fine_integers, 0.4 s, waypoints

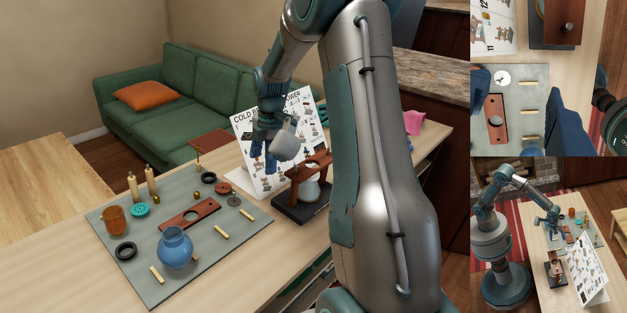R 529 -188 204, -10 0 -100, -99 4 10, 74. Base. Camera -33 223 713, 73 -39 -56, -47 -88 0
52904,-18849,20412,21268,-22071,-1014,7387,0,0,0

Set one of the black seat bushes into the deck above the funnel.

54320,-4216,17075,18004,-24913,-1381,7387,6,-15,1
